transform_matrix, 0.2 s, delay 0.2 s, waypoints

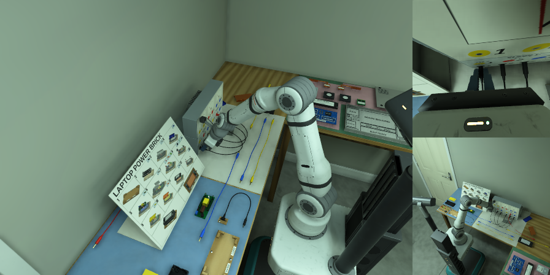R 572 -183 38, 49 -2 -87, -4 -100 0, 10. Base. Camera 224 673 965, 27 -68 -68, -94 -35 -1
matrix: 0.871 -0.044 0.490 0.572 -0.039 -0.999 -0.020 -0.183 0.491 -0.002 -0.871 0.038; gripper: 0.010
base: 0.000 0.000 0.000

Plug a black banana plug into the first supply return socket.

matrix: 0.868 -0.045 0.494 0.573 -0.040 -0.999 -0.021 -0.183 0.494 -0.001 -0.869 0.038; gripper: 0.020
